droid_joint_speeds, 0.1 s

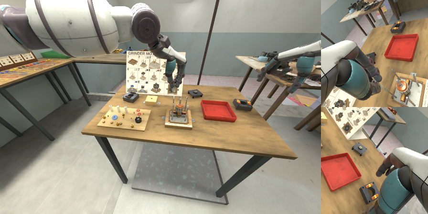R joints -14 104 65 100 105 -64 -6, 724 -451 219, 0 1 -100, 87 49 0, 63, tips 21 1 153, 21 114 155, 9 55 93. L joints 146 39 -95 109 91 -56 25, 726 -24 201, 2 -3 -100, -66 75 -3, 1, tips 21 -46 153, 34 -66 155, 9 -69 155. Torso joints 277. Base. Head 4 38. Camera 265 5 419, 79 6 -61, 7 -100 0

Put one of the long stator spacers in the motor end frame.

[0.00, -0.01, 0.00, 0.00, 0.00, 0.00, -0.01, 0.47, 0.000, 0.000, 0.000, 0.000, 0.000, 0.000, 0.000, 0.000, 0.000, -0.07, 0.01, -0.03, 0.05, -0.12, 0.05, 0.06, 1.00, 0.000, 0.000, 0.000, 0.000, 0.000, 0.000, 0.000, 0.000, 0.000, 0.000, 0.000, 0.000, 0.00, 0.00, 0.00]
